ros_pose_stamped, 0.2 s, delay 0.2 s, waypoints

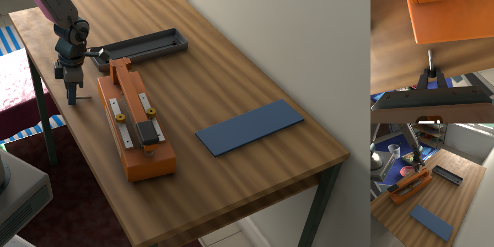R 441 42 14, -9 8 -99, -65 -76 0, 19. Base. Camera -327 -757 909, 64 36 -68, 52 -86 4
pose: {position: {x: 0.4413, y: 0.0418, z: 0.0140}, orientation: {x: -0.936, y: 0.347, z: 0.058, w: 0.021}}
gripper: {position: 0.0190}
base: {forward: 0.0000, left: 0.0000, turn_left: 0.000}

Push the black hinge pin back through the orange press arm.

pose: {position: {x: 0.4411, y: 0.0427, z: 0.0151}, orientation: {x: -0.936, y: 0.347, z: 0.056, w: 0.023}}
gripper: {position: 0.0000}
base: {forward: -0.0001, left: -0.0001, turn_left: -0.001}
